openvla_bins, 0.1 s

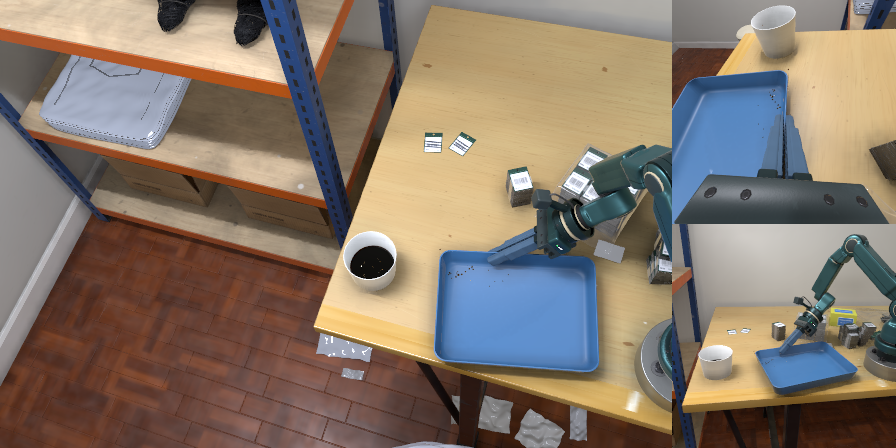R 278 56 1284, -67 39 64, 15 -76 63, 3. Camera 1220, -14 -45 -88

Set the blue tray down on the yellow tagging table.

128 128 128 128 128 128 0
